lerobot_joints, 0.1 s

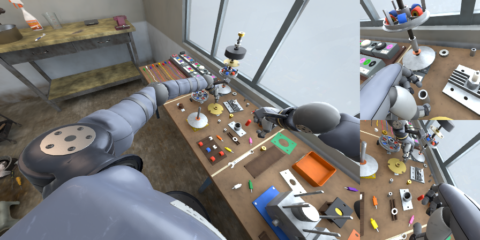R joints 86 37 -87 114 57 -70 58, 521 -49 975, 0 0 -100, 91 42 0, 25, tips 16 19 106, 16 75 108, 6 43 74, -10 40 66, -22 39 59. L joints 69 23 -79 43 62 -37 52, 779 202 825, 12 -36 -93, -95 -30 0, 23, tips 15 -20 124, 15 -73 125, 6 -43 75, -10 -40 66, -21 -39 59. Torso joints 680. Base. Head 35 52. Camera 112 44 1384, 50 36 -79, 58 -81 0
{"right_j1.pos": 86.2, "right_j2.pos": 36.6, "right_j3.pos": -87.4, "right_j4.pos": 114.4, "right_j5.pos": 56.6, "right_j6.pos": -69.9, "right_j7.pos": 57.9, "right_grip.pos": 26, "right_thumb_x.pos": 16.1, "right_thumb_y.pos": 18.8, "right_thumb_z.pos": 106.1, "right_index_x.pos": 16.4, "right_index_y.pos": 74.6, "right_index_z.pos": 107.7, "right_middle_x.pos": 6.4, "right_middle_y.pos": 43.4, "right_middle_z.pos": 74.0, "right_ring_x.pos": -9.6, "right_ring_y.pos": 40.2, "right_ring_z.pos": 65.7, "right_little_x.pos": -21.7, "right_little_y.pos": 39.0, "right_little_z.pos": 59.2, "left_j1.pos": 68.8, "left_j2.pos": 23.1, "left_j3.pos": -78.7, "left_j4.pos": 43.0, "left_j5.pos": 62.2, "left_j6.pos": -36.5, "left_j7.pos": 52.2, "left_grip.pos": 24, "left_thumb_x.pos": 14.5, "left_thumb_y.pos": -20.3, "left_thumb_z.pos": 124.3, "left_index_x.pos": 15.4, "left_index_y.pos": -73.2, "left_index_z.pos": 125.0, "left_middle_x.pos": 6.1, "left_middle_y.pos": -43.3, "left_middle_z.pos": 74.5, "left_ring_x.pos": -10.1, "left_ring_y.pos": -40.2, "left_ring_z.pos": 65.8, "left_little_x.pos": -21.2, "left_little_y.pos": -38.7, "left_little_z.pos": 59.2, "t1.pos": 679.6, "forward.pos": 0.0, "left.pos": 0.0, "turn_left.pos": 0.0, "pan.pos": 35.4, "tilt.pos": 52.0}

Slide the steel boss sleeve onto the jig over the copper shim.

{"right_j1.pos": 86.1, "right_j2.pos": 36.5, "right_j3.pos": -87.4, "right_j4.pos": 114.4, "right_j5.pos": 56.5, "right_j6.pos": -69.9, "right_j7.pos": 57.9, "right_grip.pos": 27, "right_thumb_x.pos": 16.0, "right_thumb_y.pos": 18.3, "right_thumb_z.pos": 106.1, "right_index_x.pos": 16.6, "right_index_y.pos": 75.1, "right_index_z.pos": 107.3, "right_middle_x.pos": 6.4, "right_middle_y.pos": 43.4, "right_middle_z.pos": 74.1, "right_ring_x.pos": -9.6, "right_ring_y.pos": 40.2, "right_ring_z.pos": 65.8, "right_little_x.pos": -21.6, "right_little_y.pos": 38.9, "right_little_z.pos": 59.2, "left_j1.pos": 68.3, "left_j2.pos": 22.5, "left_j3.pos": -78.5, "left_j4.pos": 41.8, "left_j5.pos": 62.3, "left_j6.pos": -35.8, "left_j7.pos": 51.5, "left_grip.pos": 24, "left_thumb_x.pos": 14.4, "left_thumb_y.pos": -20.2, "left_thumb_z.pos": 124.3, "left_index_x.pos": 15.4, "left_index_y.pos": -73.4, "left_index_z.pos": 125.1, "left_middle_x.pos": 6.1, "left_middle_y.pos": -43.3, "left_middle_z.pos": 74.6, "left_ring_x.pos": -10.2, "left_ring_y.pos": -40.2, "left_ring_z.pos": 66.2, "left_little_x.pos": -20.9, "left_little_y.pos": -38.6, "left_little_z.pos": 59.3, "t1.pos": 679.6, "forward.pos": 0.0, "left.pos": 0.0, "turn_left.pos": 0.0, "pan.pos": 35.4, "tilt.pos": 52.0}
